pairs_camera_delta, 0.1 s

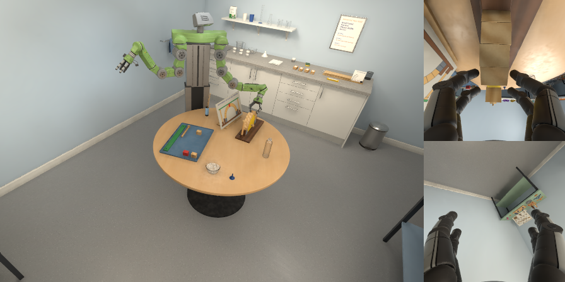R -782 -609 1979, -65 75 13, 15 30 -94, 126, tips 18 -74 147, 18 74 147, -18 74 147, -18 -74 147. L 423 -299 2322, -38 93 -4, 87 34 -35, 54, tips 18 35 147, 18 -35 146, -18 -34 146, -18 33 146. Base. Camera 1332, 6 -79 -61

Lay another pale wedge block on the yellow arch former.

R: position x=+0 y=+0 z=+0 thumb thumb_x=+0 thumb_y=+0 thumb_z=+0 index index_x=+0 index_y=+0 index_z=+0 middle middle_x=+0 middle_y=+0 middle_z=+0 ring ring_x=+0 ring_y=+0 ring_z=+0 | L: position x=+2 y=-9 z=-2 grip=+2 thumb thumb_x=+0 thumb_y=+2 thumb_z=+0 index index_x=+0 index_y=-2 index_z=+0 middle middle_x=+0 middle_y=-3 middle_z=+1 ring ring_x=+0 ring_y=+3 ring_z=+1 | base forward=+0 left=+0 turn_left=+0.0
